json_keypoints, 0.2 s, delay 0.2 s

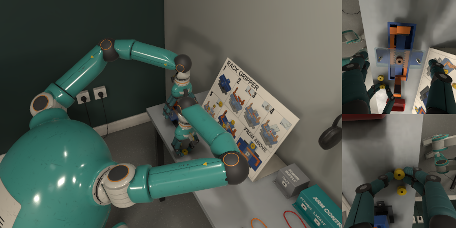R 446 -166 21, -1 0 -100, -94 33 1, 21, tips 0 -20 146, 12 18 147, -12 16 146. L 562 -27 83, -1 0 -100, 95 -32 -1, 126, tips 0 75 145, 12 -74 147, -12 -74 147. Base. Camera -137 -699 946, 51 53 -68, 72 -69 0
{"right": {"points": [447.3, -166.1, 141.2, 465.3, -172.3, 21.0, 427.1, -158.9, 21.4], "thumb": [0.0, -20.4, 145.5], "index": [11.5, 18.3, 147.0], "middle": [-11.5, 16.2, 146.3]}, "left": {"points": [562.5, -27.2, 203.1, 630.9, -50.8, 82.7, 492.7, -3.6, 83.5], "thumb": [0.0, 75.1, 145.4], "index": [11.5, -74.1, 146.5], "middle": [-11.5, -74.1, 146.5]}, "base": [0.0, 0.0, 0.000]}

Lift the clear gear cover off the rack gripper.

{"right": {"points": [447.3, -166.1, 141.2, 468.4, -173.4, 21.0, 424.1, -157.9, 21.4], "thumb": [0.0, -22.8, 145.5], "index": [11.5, 20.6, 147.0], "middle": [-11.5, 21.2, 146.3]}, "left": {"points": [562.3, -27.2, 191.2, 630.7, -50.9, 70.8, 492.4, -3.8, 71.6]}, "base": [-0.3, -0.1, 0.000]}
